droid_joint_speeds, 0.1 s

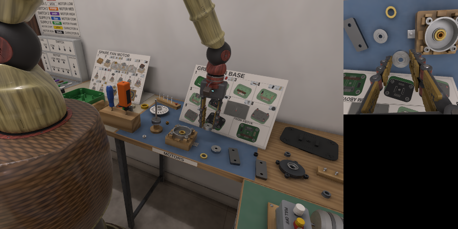R joints 48 24 37 85 0 34 -42, 415 -430 98, 0 0 -100, 11 99 0, 37. Torso joints 287. Base. Camera -242 -489 484, 83 28 -48, 33 -94 3

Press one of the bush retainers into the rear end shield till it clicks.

[-0.17, -0.40, 0.18, 0.48, 0.00, -0.26, 0.17, 0.79, 0.000, 0.000, 0.000, 0.00]
